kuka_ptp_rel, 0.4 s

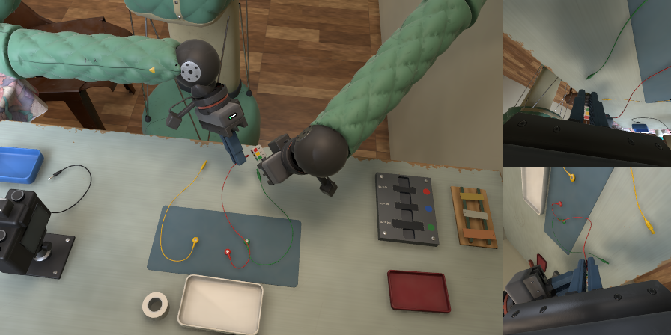R joints 88 3 -87 100 64 -68 136, 660 368 94, 32 46 -83, -47 -68 -56, 5. L joints -48 114 36 105 136 -78 76, 646 430 74, -32 -46 -83, 82 -57 0, 10. Torso joints 513. Camera 1127 509 807, -53 -13 -84, -25 97 1

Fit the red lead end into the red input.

R: PTP_REL {A1 0.18, A2 -0.36, A3 0.23, A4 0.04, A5 0.09, A6 -0.37, A7 0.30}
R: GRIP(0.3)
L: GRIP(0.2)
